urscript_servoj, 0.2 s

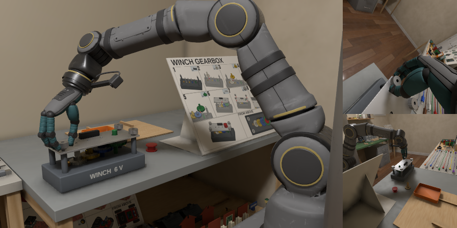R joints -14 24 11 81 34 68 -85, 447 269 102, 0 0 -100, -12 99 0, 19, tips 13 22 104, 20 54 105, 6 53 105. Torso joints 387. Base. Camera -160 508 290, 73 -65 -20, -67 -75 -1
servoj([-0.2412, 0.4115, 0.1843, 1.4139, 0.5868, 1.1888, -1.4806])
rq_move(195)
set_thumb([0.013, 0.022, 0.104])
set_index([0.020, 0.054, 0.105])
set_middle([0.006, 0.053, 0.105])
set_torso([0.387])
set_base([0.000, 0.000, 0.0000])

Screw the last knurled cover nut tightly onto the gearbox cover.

servoj([-0.3583, 0.1884, 0.1031, 1.7087, 0.4990, 0.7681, -0.9102])
rq_move(221)
set_thumb([0.014, 0.031, 0.102])
set_index([0.019, 0.051, 0.104])
set_middle([0.005, 0.051, 0.104])
